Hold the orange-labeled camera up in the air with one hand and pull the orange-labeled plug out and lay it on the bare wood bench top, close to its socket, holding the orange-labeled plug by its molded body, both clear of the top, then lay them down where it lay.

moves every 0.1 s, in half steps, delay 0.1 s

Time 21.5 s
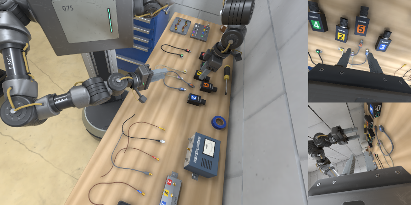C556 R525619366588510546486599504029e405621312 L570627377484598507468502405050e580527428

hold
hold
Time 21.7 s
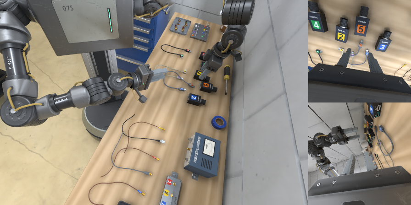C556 R525619366588510546486599504029e405621312 L570627377484598507468502405050e580527428

hold
hold
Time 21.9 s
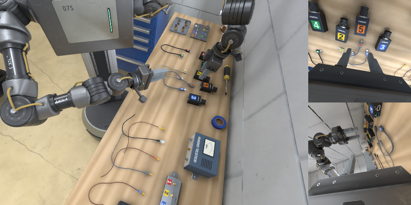C556 R525619366588510546486599504029e405621312 L570627377484598507468502405050e580527428

done
